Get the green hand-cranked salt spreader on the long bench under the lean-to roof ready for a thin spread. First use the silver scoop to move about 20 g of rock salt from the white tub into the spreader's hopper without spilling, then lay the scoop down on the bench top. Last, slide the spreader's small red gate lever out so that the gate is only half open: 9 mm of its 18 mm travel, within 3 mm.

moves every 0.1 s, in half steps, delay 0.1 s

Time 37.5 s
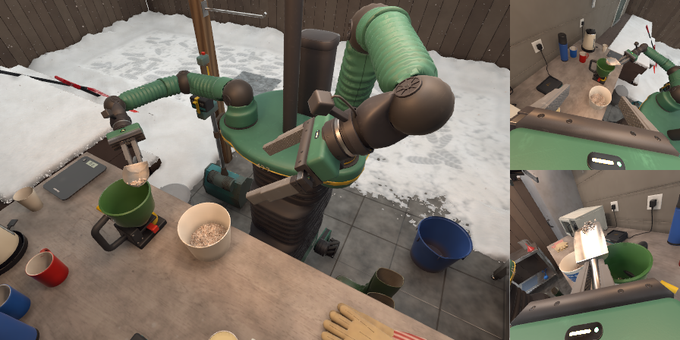C545 R387657414540534415409507460017e414644527 L494593342424562520524497597110e554555406

R436506532494520498500e514534504
R457504522496514499500
R475500512498510499500
R491496506
R498496503
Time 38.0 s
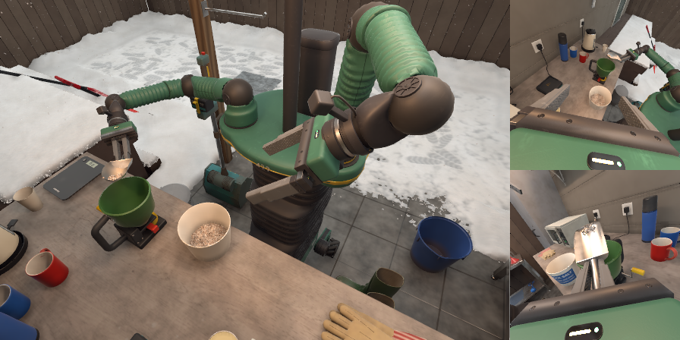C545 R375658419530531410405508471017e416648528 L494593342424562520524497597110e554555406

hold
hold
hold
hold
hold
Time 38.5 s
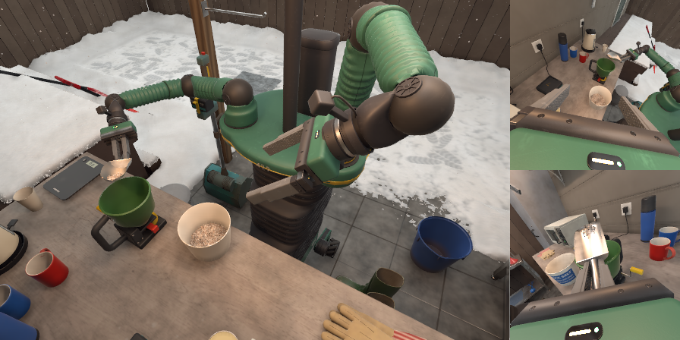C545 R375659419530531410405508471017e416648528 L494593342424562520524497597110e554555406

R507494500
hold
hold
hold
R504492498508500503500
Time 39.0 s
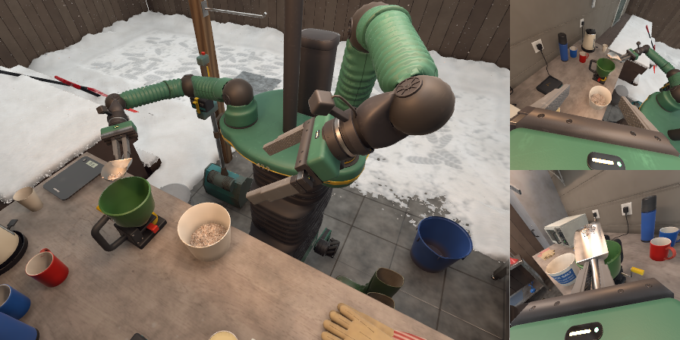C545 R376658419530531410405508471017e416648528 L494593342424562520524497597110e554555406

R504486498522500507500
R505478496540500512500
R507472497555500515500
R506468499561500516500
R506466499563500517500
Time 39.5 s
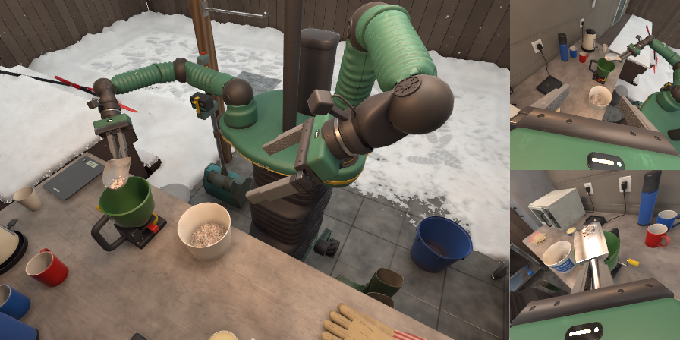C545 R376655418526561425404509473017e412629526 L494593342424562520524497597110e554555406

R505466496561498521500
R504466493556496525500
R505472489551494529500
R507476483546490533500
R507480478541484536500
